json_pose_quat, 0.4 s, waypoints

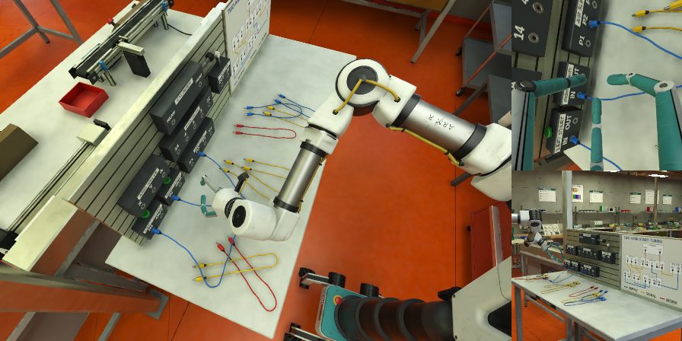R 711 -145 168, 64 -38 -67, -58 34 -74, 36, tips 0 -25 200, 21 12 199, -21 12 200. Base. Camera 471 132 899, 14 -47 -87, -95 -32 2
{"arm": {"position": [0.711, -0.145, 0.168], "rotation": [0.201, -0.453, 0.795, -0.350], "gripper": 0.036, "thumb": [0.000, -0.025, 0.200], "index": [0.021, 0.012, 0.199], "middle": [-0.021, 0.012, 0.200]}, "base": [0.000, 0.000, 0.000]}

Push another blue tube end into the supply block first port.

{"arm": {"position": [0.711, -0.153, 0.167], "rotation": [0.202, -0.452, 0.796, -0.348]}, "base": [0.000, -0.003, 0.000]}
